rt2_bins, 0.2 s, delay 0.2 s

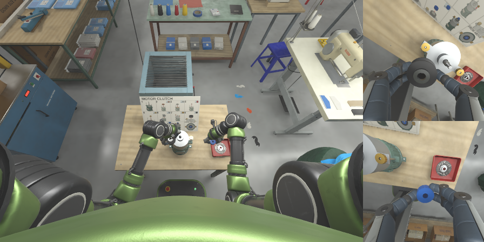R 382 -182 997, 0 0 -100, 25 -97 0, 22, tips 0 -18 145, 12 19 146, -12 23 147. L 392 62 1011, 0 1 -100, 51 -86 -1, 41, tips 0 28 145, 12 -30 146, -12 -30 146. Base. Head 0 63. Camera 96 0 1824, 45 0 -89, 0 -100 0

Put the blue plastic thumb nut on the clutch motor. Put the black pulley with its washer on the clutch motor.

0 128 128 128 128 128 128 240 128 128 128 128 128 128 128 128 128 133 121 126 128 128 128 201 128 129 129 128 128 128 128 128 128 128 128 128 128 128
